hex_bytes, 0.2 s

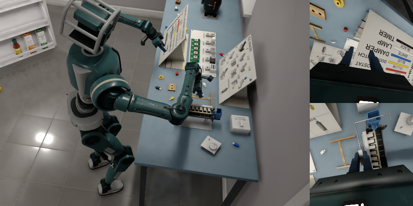R 332 1195 1081, 38 93 -5, -13 0 -99, 11. L 131 1197 1487, 58 81 9, -13 -2 99, 44. Base. Camera 1371, 5 76 64, 100 -6 0

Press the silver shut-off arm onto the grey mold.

7A27F98BA7EC7EF7F3FFF80080080080080080098A800800800
